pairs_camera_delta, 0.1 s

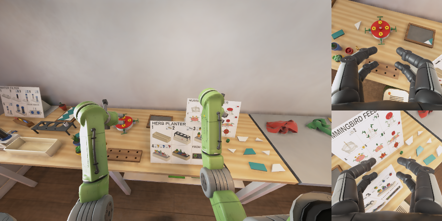R 289 30 647, 45 29 85, 72 45 -53, 44, tips 18 -30 147, 18 30 147, -18 30 147, -18 -30 147. L -284 59 622, -11 18 98, 98 -12 14, 39, tips 18 27 147, 18 -28 147, -18 -28 147, -18 27 146. Base. Camera 776, 0 -76 -65

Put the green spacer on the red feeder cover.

R: position x=+51 y=-7 z=+10 rotation rx=+0.1 ry=+0.1 rz=-0.1 grip=-1 thumb thumb_x=+0 thumb_y=+0 thumb_z=+0 index index_x=+0 index_y=+0 index_z=+0 middle middle_x=+0 middle_y=+0 middle_z=+0 ring ring_x=+0 ring_y=+0 ring_z=+0 | L: position x=-1 y=+0 z=+2 rotation rx=-0.1 ry=+0.0 rz=+0.0 grip=+1 index index_x=+0 index_y=-1 index_z=+0 middle middle_x=+0 middle_y=-1 middle_z=+1 ring ring_x=+0 ring_y=+1 ring_z=+0 | base forward=+0 left=+0 turn_left=+0.0
